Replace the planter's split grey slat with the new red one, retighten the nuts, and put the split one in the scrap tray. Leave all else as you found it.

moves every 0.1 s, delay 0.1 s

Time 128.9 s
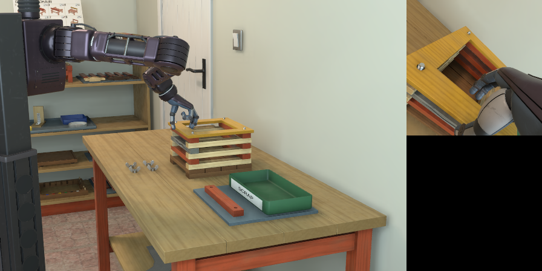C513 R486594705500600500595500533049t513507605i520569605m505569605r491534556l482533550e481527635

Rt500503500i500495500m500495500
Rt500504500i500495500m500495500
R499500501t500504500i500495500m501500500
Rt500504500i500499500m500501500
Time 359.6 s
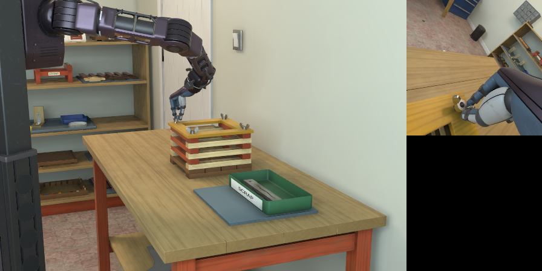C513 R481590730496600503417495556004t513527605i513551607m505537558r492535551l482534546e483515665

Rt500500499i500500499m500500502r500500502l501499502
Rm500500502r500500502l501499502
Rt500499500i500501500l500500501
R497500499l500500501
R496501497500501500500t500496500i500503500m500500501r500499501
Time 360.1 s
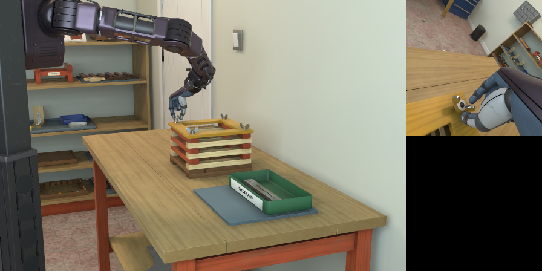C513 R481590730496600503417495556008t513525604i513554605m505536562r492535554l482532549e483515665

R496501496500506500500
R496500496499512500500t500495500i500504500
R495499496499516500500i499503500r500500501
R494499496500517500500t500495500i499505500
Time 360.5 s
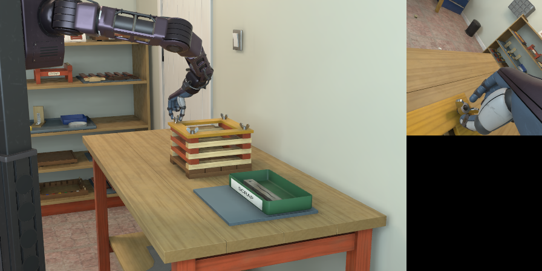C513 R480590729496600503423495564014t513521604i513558605m505536562r492534555l482532550e483515662

R492499497500517500500
R491500498500517500500t500495500i500505500e501491488
R490499501499517500500t500497500i500503500
R490500503499517499500t500497500i500503500
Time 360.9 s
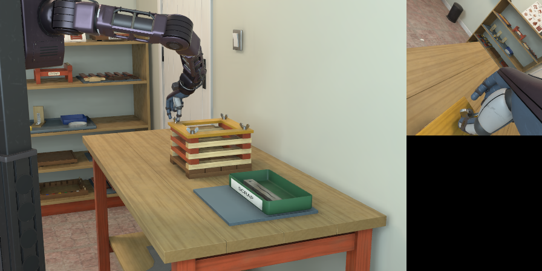C513 R477590728497600503439496579021t513516604i513563605m505536562r492534556l482532550e483513656

R490500505499517499500
R492500506499517500500
R493500508499518500500
R494500509500517500500t503503500e501486512
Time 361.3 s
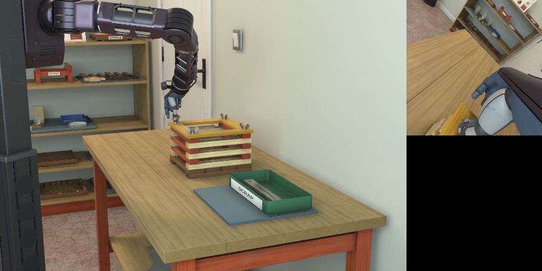C513 R475590730498600502459497591027t511511604i513565605m505536562r492534556l482532550e484508655

R495499510500515500500t503504500e501484515
R498499509500513499500t503505500e501484519
R499499509499512500500t503506500
R499499510499512500500t502507500
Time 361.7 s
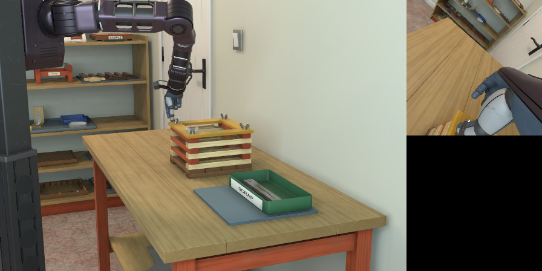C513 R474590733499600502478497597027t513511605i513565605m505536562r492534556l482532550e484502661

R501500511499515500500
R507500510500518499500t500507499
R511499508500518499500
R512499507500518499500
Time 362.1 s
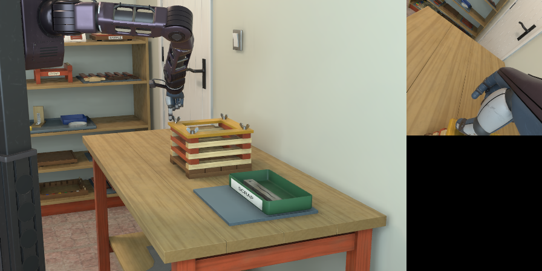C513 R475590736498600502497498600023t515515605i513565605m505536562r492534556l482532550e484507660

R513499506500518499500t497503500
R513499503500517500500t497502500
R514500500500517500500t496501500
R513500497499517500500
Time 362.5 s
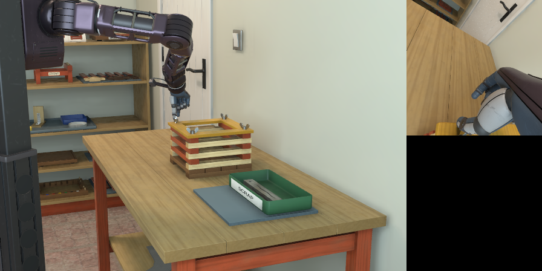C513 R480590738499600502520499598021t515517604i513565605m505536562r492534556l482532550e484513657

R513500495499517499500t496500500
R511500493499517499500t495499500
R510500491499517499500t495498500
R507501489499517500500
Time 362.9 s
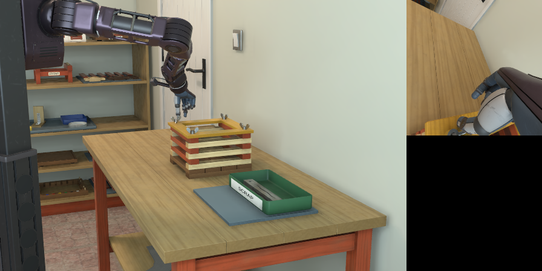C513 R485590736500600501542499591021t515517605i513565605m505536562r492534556l482532550e483515655

R505501488500516500500t495497499
R501501488500511500500t494496499
R498501488
R495501489t495494500
